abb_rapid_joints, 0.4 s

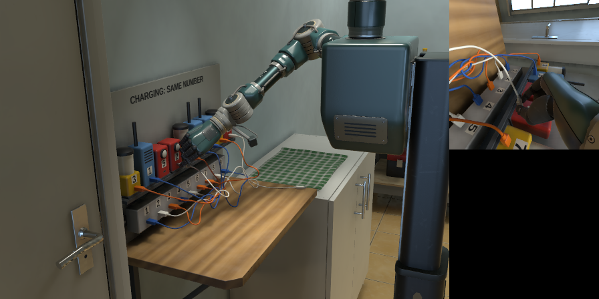R joints 102 51 -133 110 -3 -6 30, 565 -93 182, 74 6 -68, -11 99 -3, 0, tips 17 38 123, 16 58 125, 7 46 63, -10 43 56, -22 42 51. Torso joints 823. Base. Camera -146 1043 625, 43 -85 -29, -90 -44 -3
MoveAbsJ [102.0,50.6,-132.7,110.2,-2.8,-6.0,29.8], vmax, fine, tool0;
g_MoveTo 0.0;
Set_thumb [16.8,37.6,123.3];
Set_index [15.8,58.4,125.4];
Set_middle [6.9,45.6,62.9];
Set_ring [-9.8,42.8,56.2];
Set_little [-22.1,41.8,50.5];
Set_torso [823.3];
Set_base [0.0,0.0,0.0];

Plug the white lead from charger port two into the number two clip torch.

MoveAbsJ [101.9,49.8,-132.3,107.6,-2.6,-4.3,29.9], vmax, fine, tool0;
g_MoveTo 0.3;
Set_thumb [19.5,70.9,105.2];
Set_index [23.7,22.6,104.4];
Set_middle [6.9,45.5,63.0];
Set_ring [-10.2,42.7,55.5];
Set_little [-21.5,41.7,51.3];
Set_base [0.2,0.0,0.0];
